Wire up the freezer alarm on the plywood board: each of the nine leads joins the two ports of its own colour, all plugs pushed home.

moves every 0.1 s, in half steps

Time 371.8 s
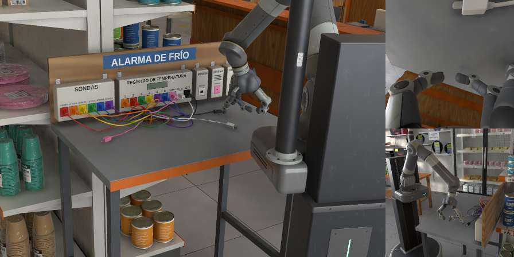C521 R561657714537591517427517567022t500476658i530623659m500522660r470624658e584528647

R501458497502504499500i500502498
R479450508504514500500
R456454519510526501500i500501499
R429470533514540501500i500503497e459526525
R412488540521552499500i500503497e439546543
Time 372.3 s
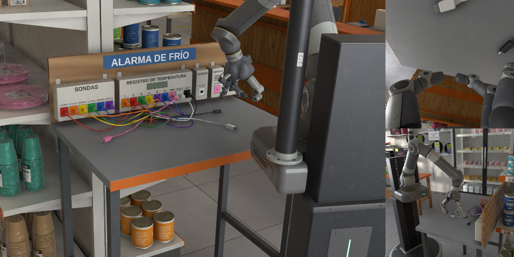C521 R552645718540590516442511581022t500476658i530622660m500522660r470624658e579527645

R404500543521556497500i500504496
R409502538520552495500
R431502529516538495500
R457502518511524496500
R484500507506512499500
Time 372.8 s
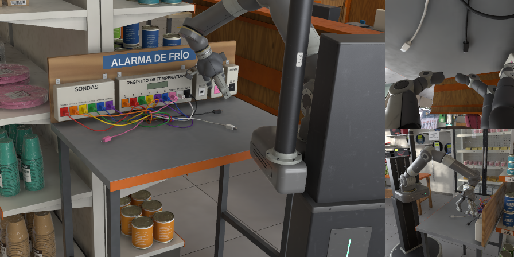C521 R532645726549587511481498598022t500476658i530621660m500522660r470624658e560542655

R497500502
hold
hold
hold
R509506488495498503500
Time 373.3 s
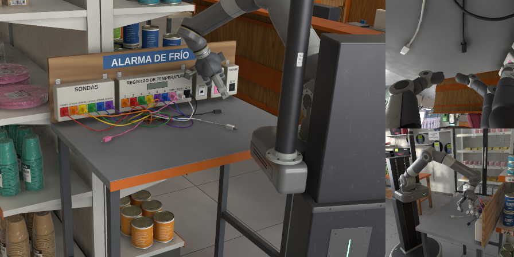C521 R531645727549587511482497598022t500476658i530621660m500522660r470624658e559543655

R516514472489496504500
R525522452482494509500
R529530436474494511500
R529532443476494510500
R521530457481496507500e533500508
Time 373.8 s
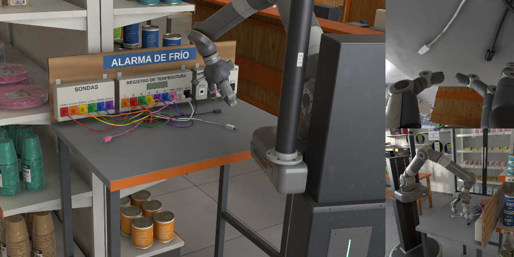C521 R538652714542591498477513596022t500476658i530621660m500522660r470624658e568538654

R511528475489498504500
R506524490
R505516492498500501500
R508508486i500502498
R514506473i500502498
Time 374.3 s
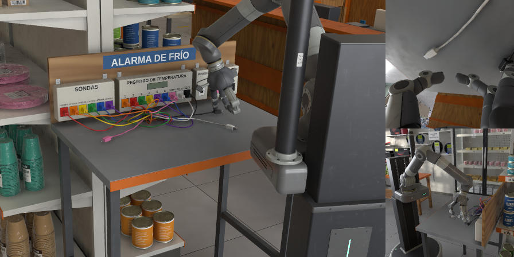C521 R540657709540592495475516595022t500476658i530624658m500522660r470624658e571539655

R517504462i500503497
R519502454
R519500454i500501499
R514494461
R507488473
